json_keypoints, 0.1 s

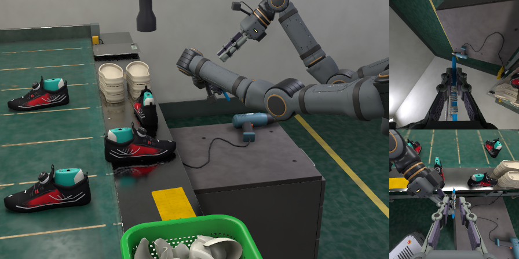R 679 -68 283, 55 46 -70, 66 -75 3, 22. L 681 -53 172, 2 -79 -61, 79 39 -48, 8. Camera -184 1425 823, 50 -76 -42, -84 -55 0
{"right": {"points": [612.9, -123.1, 366.9, 664.7, -52.5, 282.2, 692.6, -83.9, 283.5]}, "left": {"points": [678.2, 42.4, 244.8, 691.8, -47.2, 164.9, 669.7, -58.1, 178.3]}}

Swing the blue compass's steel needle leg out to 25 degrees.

{"right": {"points": [614.1, -121.7, 365.4, 666.0, -51.1, 280.8, 693.9, -82.5, 282.1]}, "left": {"points": [678.1, 42.6, 244.5, 688.5, -48.7, 166.6, 672.7, -56.5, 176.2]}}
